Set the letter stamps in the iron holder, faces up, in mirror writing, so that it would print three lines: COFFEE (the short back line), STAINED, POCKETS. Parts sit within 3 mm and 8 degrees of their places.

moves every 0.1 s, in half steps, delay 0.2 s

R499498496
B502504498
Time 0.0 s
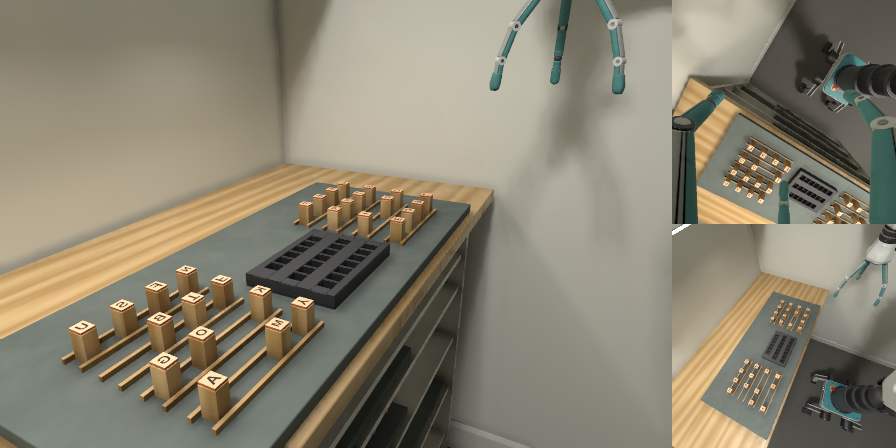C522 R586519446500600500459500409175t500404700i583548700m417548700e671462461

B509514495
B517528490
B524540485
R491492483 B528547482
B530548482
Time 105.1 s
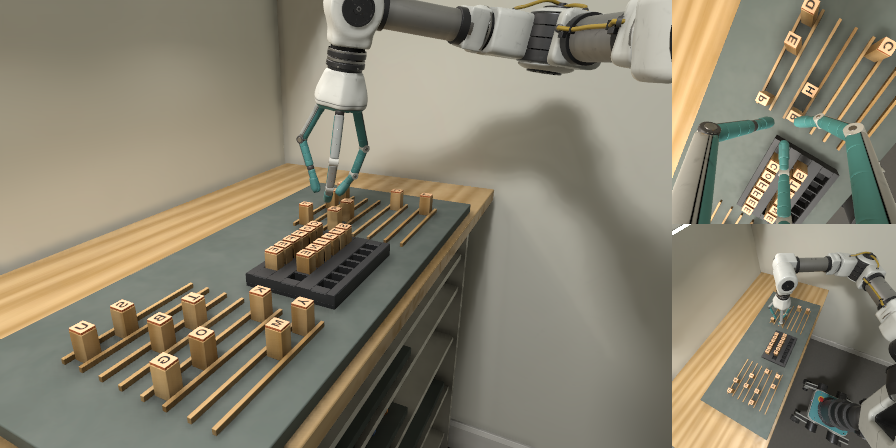C522 R497563453488599512575517436032t500478700i519511700m480511700e591503464

R515496609500628502500e482494499
R515498609500624502500
R515500607500616502500
R515506599500596502500
R512514583502572502500
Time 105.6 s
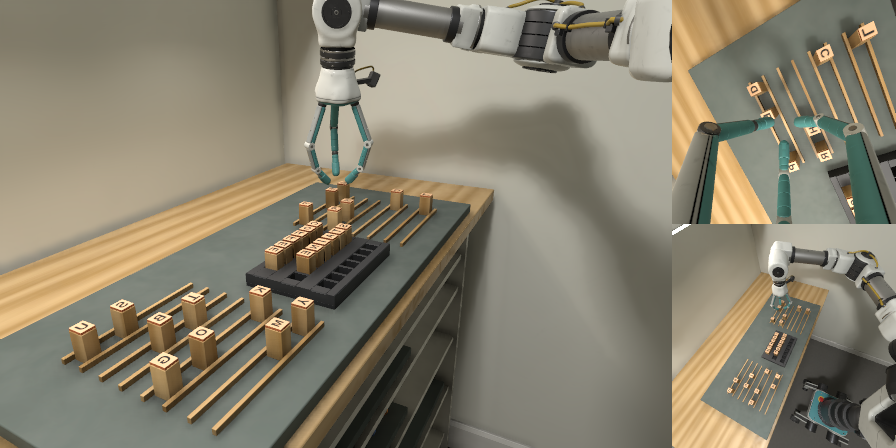C522 R501563477502599515493515401032t500478700i519511700m480511700e588502464

R509516553502544500500
R504510526
R503504508
R502500500
hold
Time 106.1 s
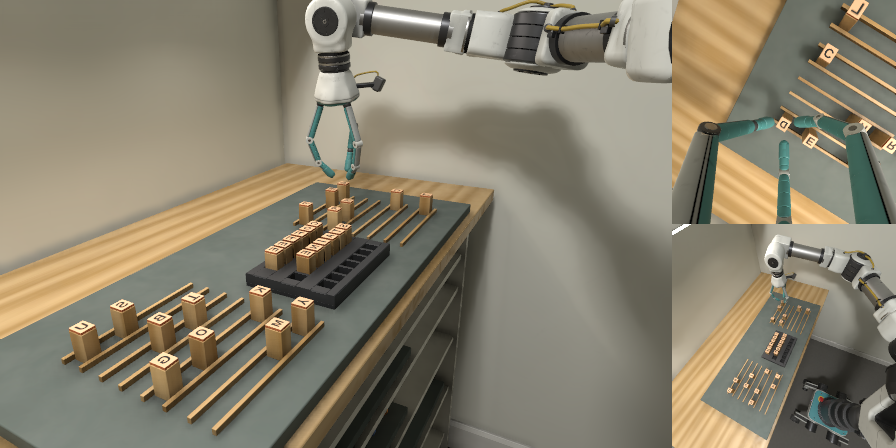C522 R503566491508599513453515413032t500478700i519511700m480511700e585503464

hold
R502512500
R505524505
R507532507
R507528507t500503500i497498500m502499500
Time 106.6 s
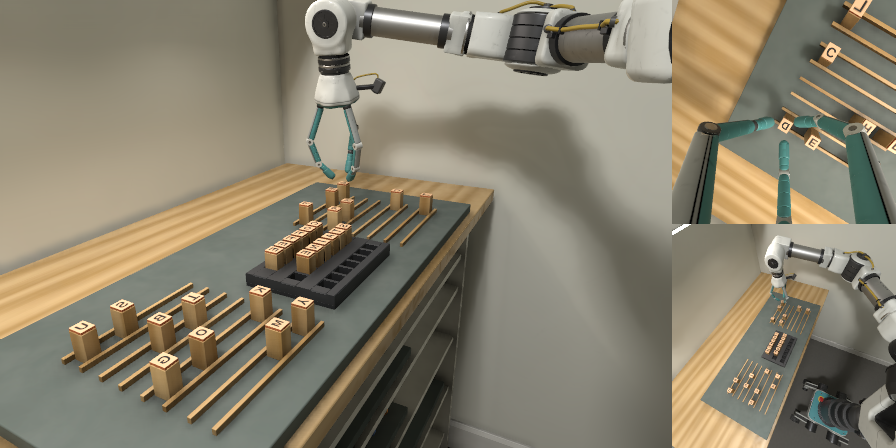C522 R503569492508599514453516413032t500478700i519511700m480511700e585503464

R505518503t500509500i492495500m507496500
R502510502t500511500i490494500m510494500
Rt500503499i496497499m504497499
Rt500501498i494498497m506497497
hold
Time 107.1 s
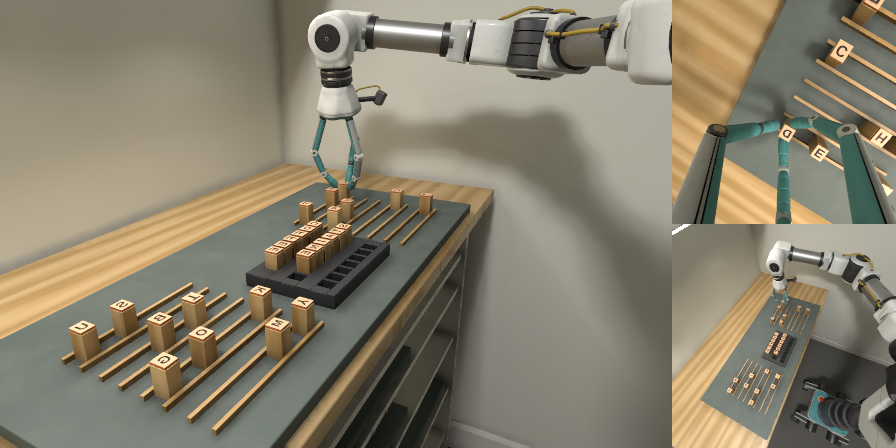C522 R504572493508599514453516413017t500488699i515506700m484507700e586505464

hold
Ri494499498m506499498
R501494496
R502476498
R501454496
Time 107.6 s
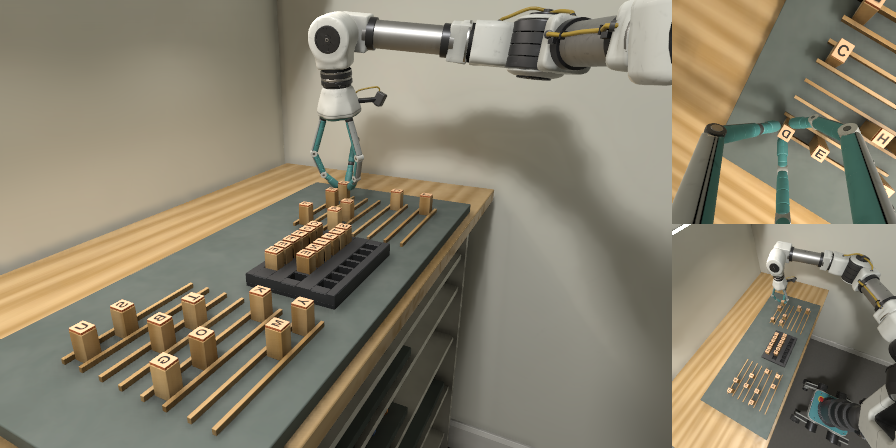C522 R504572493508599514453516413017t500488698i515506699m484506699e586505464

R499430484500494502500
R496418464500484500500
R490430431500458500500
R485452401500432500500
R481476379500406500500e516492501
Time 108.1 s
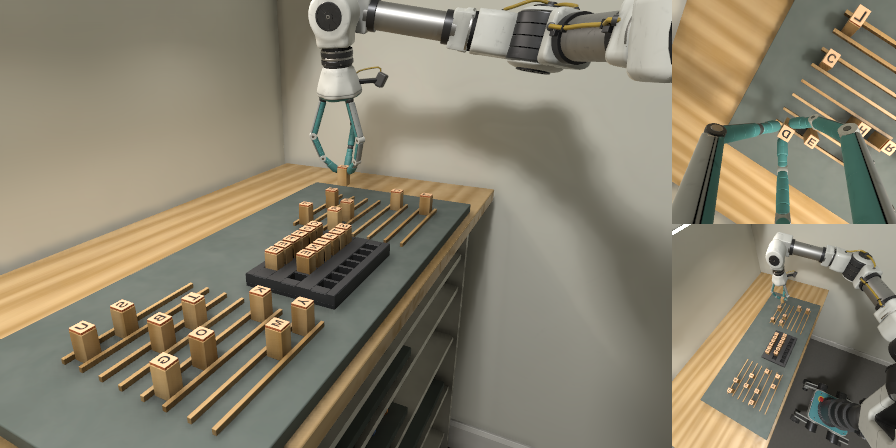C522 R503560488506599514461515409017t500488698i515506699m484506699e587501464

R482488373500386500500
R482494371500376498500
R482496371500370500500
R480498372500370500500
R480498372500370500500
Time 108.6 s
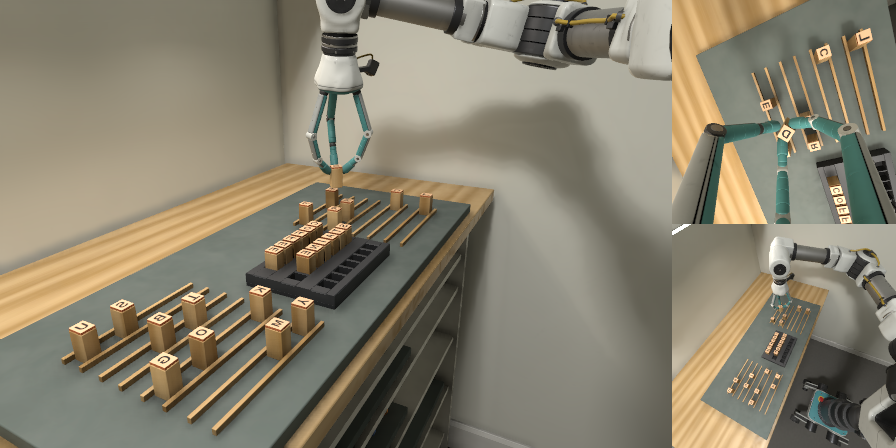C522 R498557463494599515538516409017t500488698i515506699m484506699e589500464

R480498372500370500500
R478498374500368498500e475504498
R478498374498368498500e469504497
R476498374498368498500
R476498374498370500500
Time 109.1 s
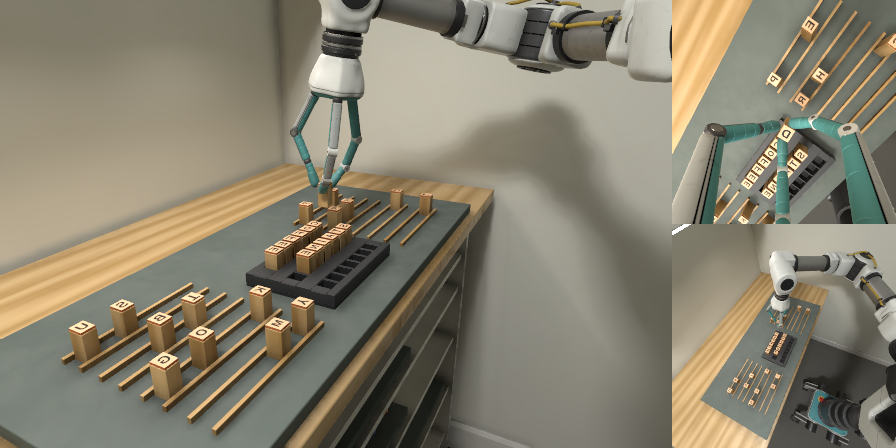C522 R492557433485599502598515489017t500488698i515506699m484506699e585502464

R476498374500370500500
R474498375500374500500
R474498375500380500500
R476502384498402500500e421508477
R481504400498426500500
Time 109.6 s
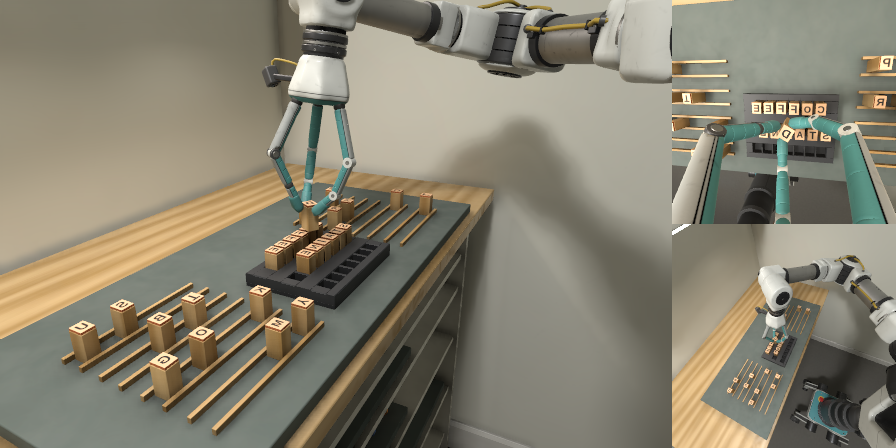C522 R488557409489599490574515566017t500488698i515506699m484506699e569504461

R488504431498456500500
R495502462500478500500
R500502486
hold
hold
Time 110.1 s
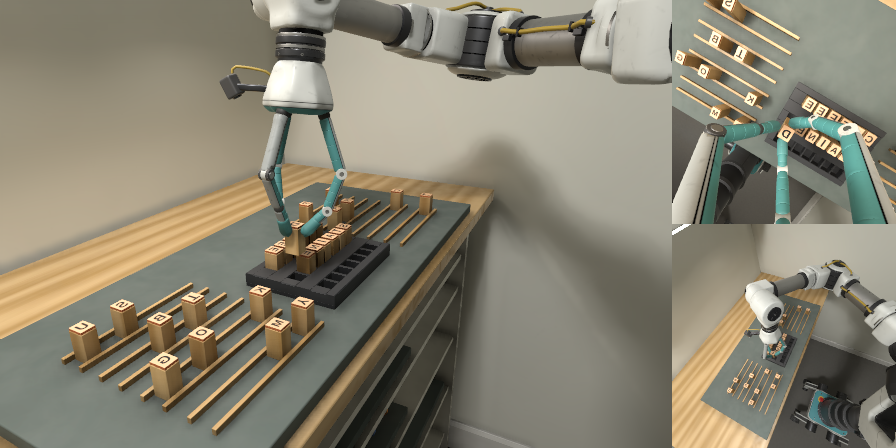C522 R485559395493599487547515587017t500488698i515506699m484506699e559504458

hold
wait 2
R502512498502500502500
R504526497504502501500
R504536497
R502538498
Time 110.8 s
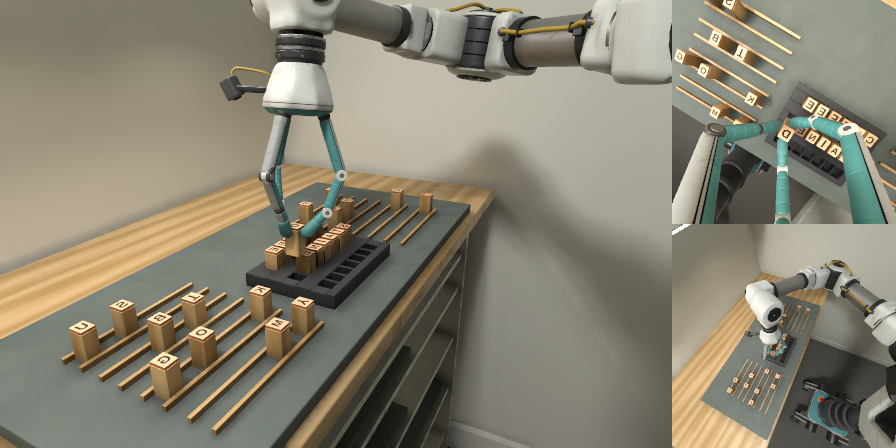C522 R485560395492599487547515587017t500488698i515506699m484506699e559505458

R500530498
R500524498
R502518498
R502516498
R502518498
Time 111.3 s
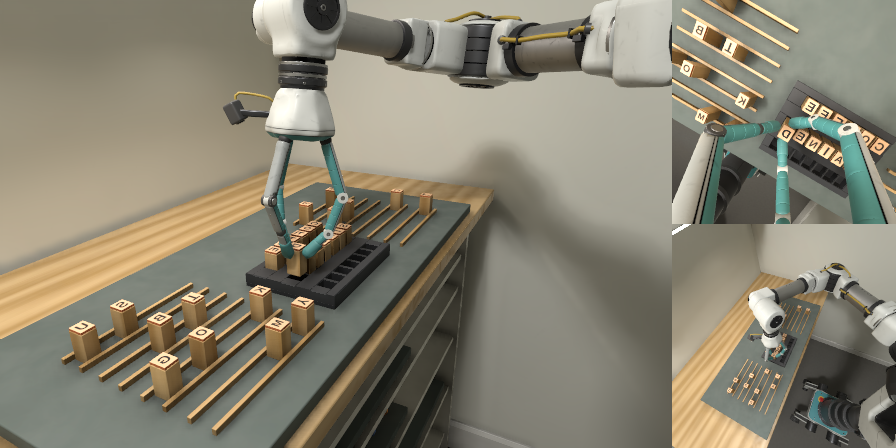C522 R485567395492599488548514587017t500488698i515506699m484506699e560508458

R500518498
R499514496
hold
hold
hold
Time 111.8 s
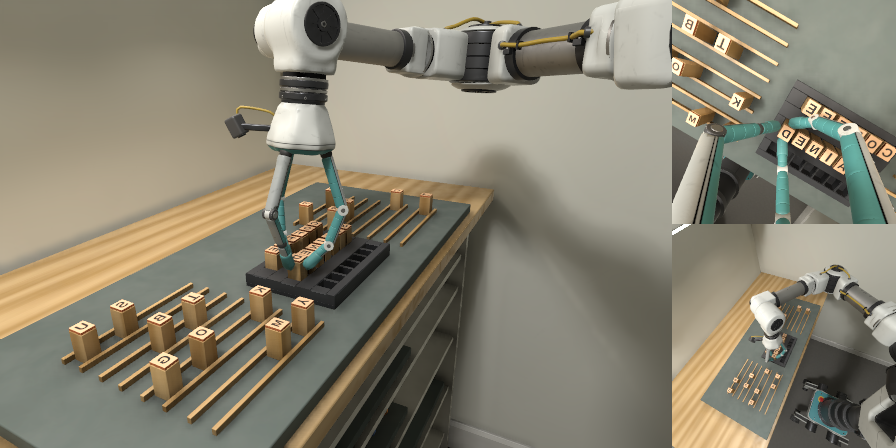C522 R485571395492599488548514587017t500488698i515506699m484506699e560510458

R502498498
hold
Rt500498501i496500499m504500499
Rt500494501i501503500m500503500
Rt500491501i504505500m497505500
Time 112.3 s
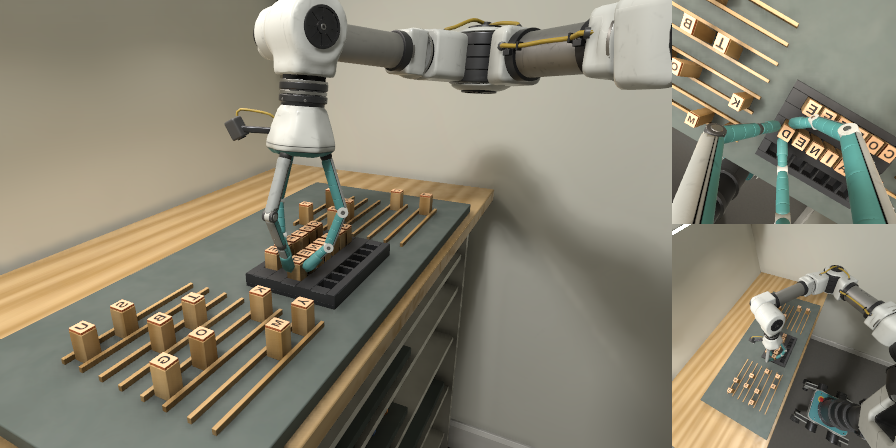C522 R485571395492599488548514587018t500486698i515506699m484507699e560510458

Rt500493501i504505501m496504501
Rm497503501
R502496498m499501500
R502480498
R500460502
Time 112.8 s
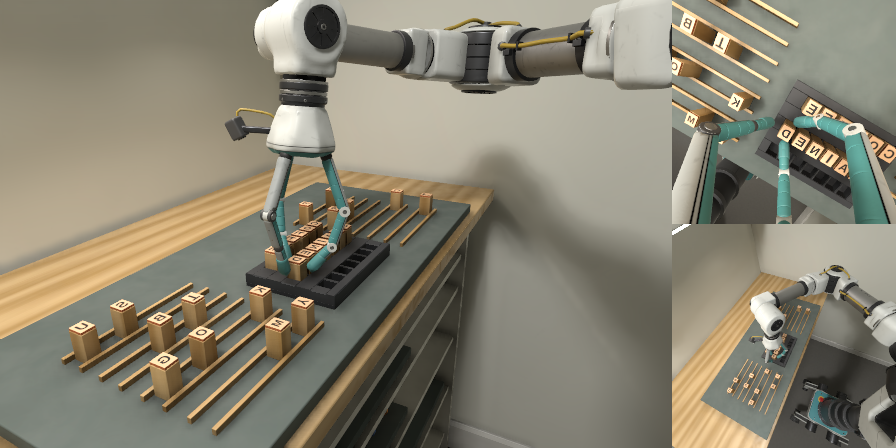C522 R485571395492599488548514587032t500478700i519511700m481512700e560510458

R501450530
R500452569
R502468605
R503482625498500500500
R503494632
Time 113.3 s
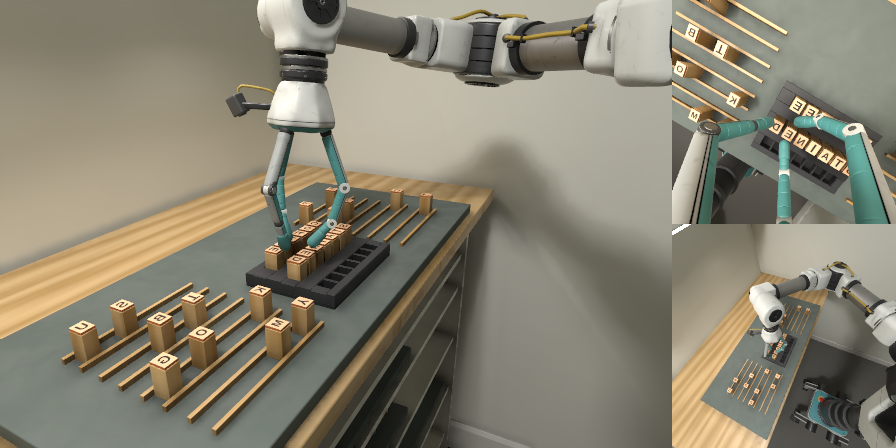C522 R485563405492599488548514587031t500478700i519511700m481511699e565506460

R503496633498498500500
R501498634
R501498634e540490509
R501498634
R503498632
